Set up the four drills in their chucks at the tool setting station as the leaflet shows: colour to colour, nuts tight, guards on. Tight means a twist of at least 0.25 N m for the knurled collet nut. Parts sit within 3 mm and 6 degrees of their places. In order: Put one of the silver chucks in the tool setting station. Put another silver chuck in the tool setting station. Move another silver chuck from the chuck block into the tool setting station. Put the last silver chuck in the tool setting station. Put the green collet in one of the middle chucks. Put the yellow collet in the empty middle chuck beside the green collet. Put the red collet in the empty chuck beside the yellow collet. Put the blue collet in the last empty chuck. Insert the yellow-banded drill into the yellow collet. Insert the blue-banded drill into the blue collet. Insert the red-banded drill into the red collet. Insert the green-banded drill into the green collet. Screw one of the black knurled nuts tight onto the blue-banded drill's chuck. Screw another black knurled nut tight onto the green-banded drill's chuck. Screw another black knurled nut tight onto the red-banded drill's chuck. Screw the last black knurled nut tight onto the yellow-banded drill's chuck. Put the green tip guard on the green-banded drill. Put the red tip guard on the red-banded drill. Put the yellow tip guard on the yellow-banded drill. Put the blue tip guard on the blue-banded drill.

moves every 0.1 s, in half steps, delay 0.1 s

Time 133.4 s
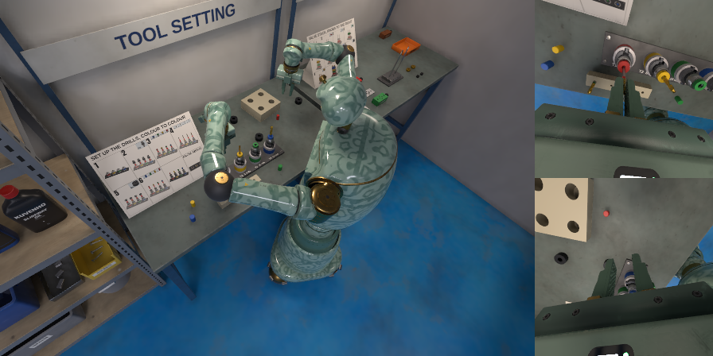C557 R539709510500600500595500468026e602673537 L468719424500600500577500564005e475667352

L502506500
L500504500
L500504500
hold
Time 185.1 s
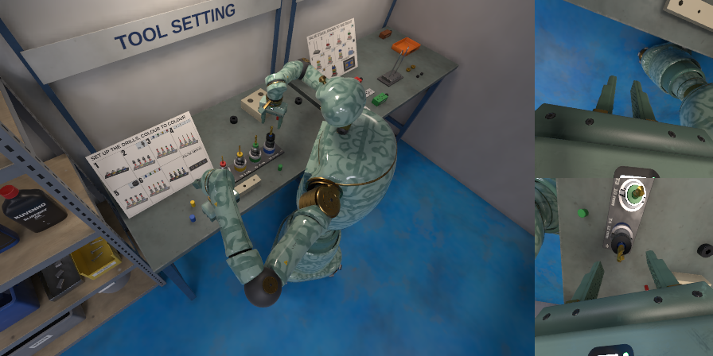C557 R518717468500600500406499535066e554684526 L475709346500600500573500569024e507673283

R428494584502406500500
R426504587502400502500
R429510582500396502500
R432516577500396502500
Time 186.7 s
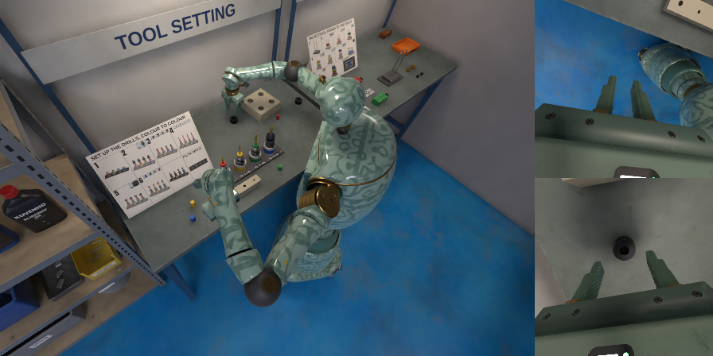C557 R473752520500600500580500439066e544685519 L475709346500600500573500569024e507673283

R502510498500496500500
hold
hold
hold
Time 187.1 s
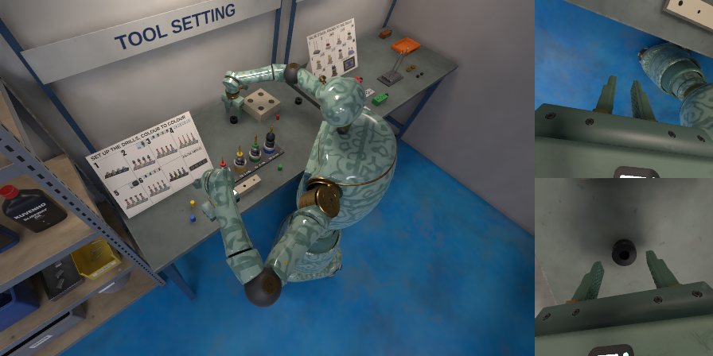C557 R473756519500600500583500445066e544687519 L475709346500600500573500569024e507673283

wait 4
R502516500
R502534500
R500540500
R500536500
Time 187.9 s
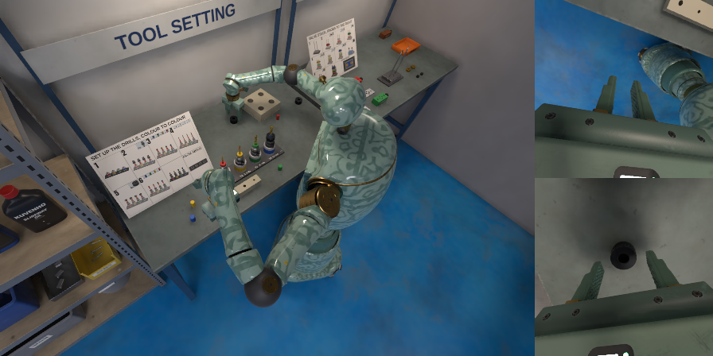C557 R473760519500600500583500445066e543689518 L475709346500600500573500569024e507673283

R500522498
R500506498500500502460
R500498500500500502460
R502498502500500500460
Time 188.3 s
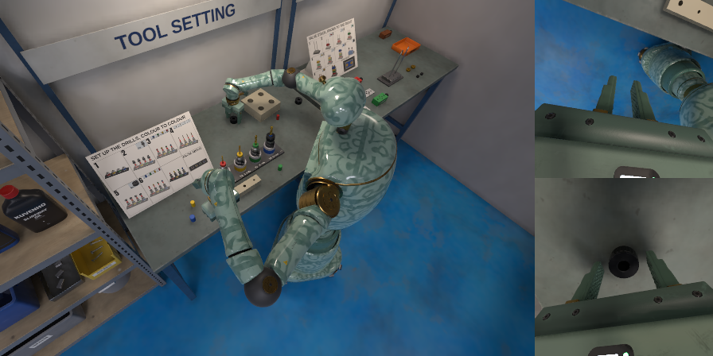C557 R473765519500600500583500445061e543692517 L475709346500600500573500569024e507673283

R502498500500500500490
R500498500500500500490
R500498500500500500490
hold
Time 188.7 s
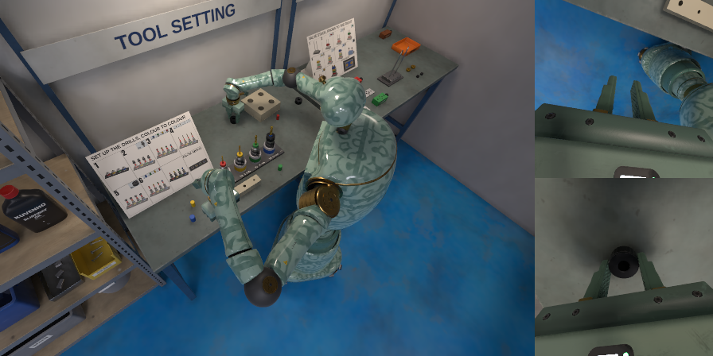C557 R473765519500600500583500445041e543692517 L475709346500600500573500569024e507673283

hold
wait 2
R502482500500496500500
R502462498500490500500
R503434495500474500500
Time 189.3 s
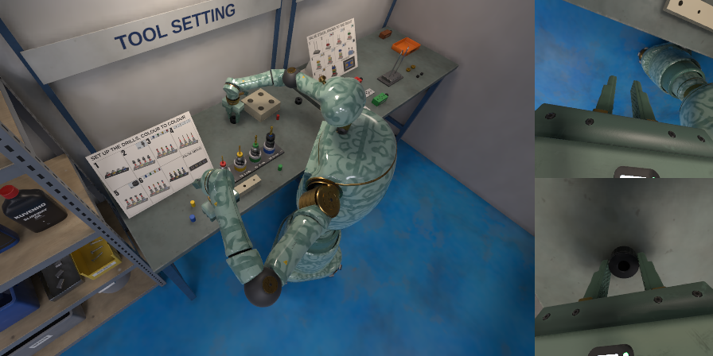C557 R473764519500600500584500446042e543691518 L475709346500600500573500569024e507673283

R506412491500458500500
R510398480500444498500
R516392468500434498500
R521394455500428498500
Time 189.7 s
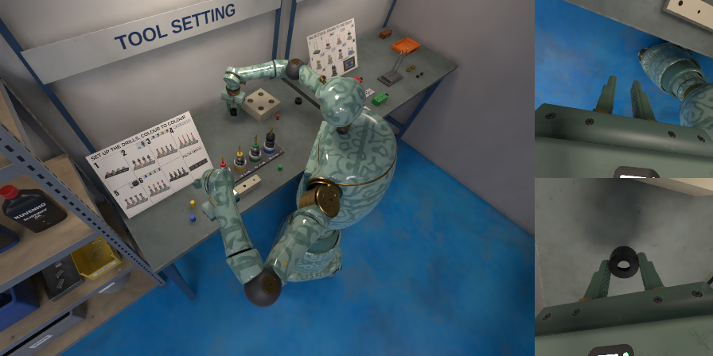C557 R474746517499600500596501473042e546681520 L475709346500600500573500569024e507673283

R528402439500424498500
R536416425502420498500
R539428414500418498500
R542440406500416498500
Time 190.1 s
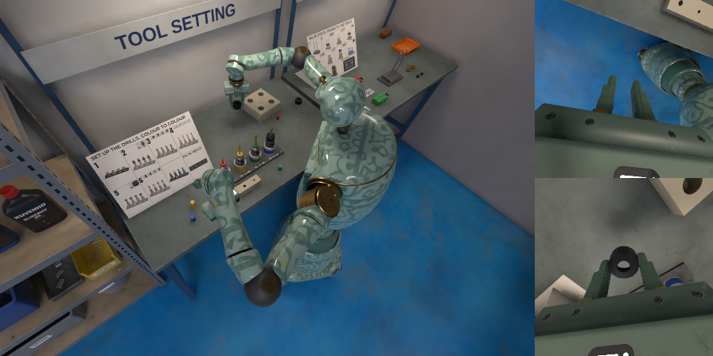C557 R480726504499600501596501529042e550667522 L475709346500600500573500569024e507673283

R544452399500416498500
R546466395500418498500
R547474392500420498500
R547482392500424498500e482488481
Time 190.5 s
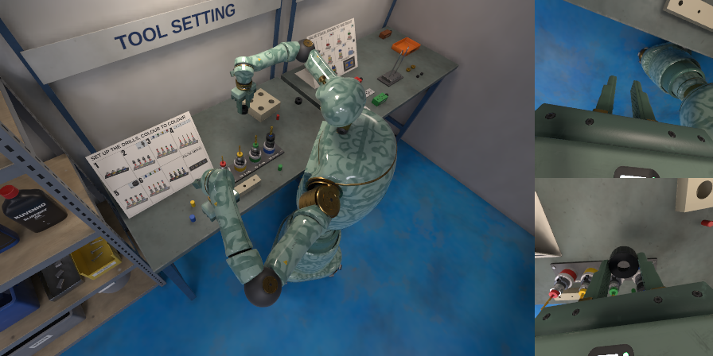C557 R489715483499600501560500580042e551659520 L475709346500600500573500569024e507673283

R547490392500430498500
R544498399500438498500
R539504412498448498500
R528514439498464498500
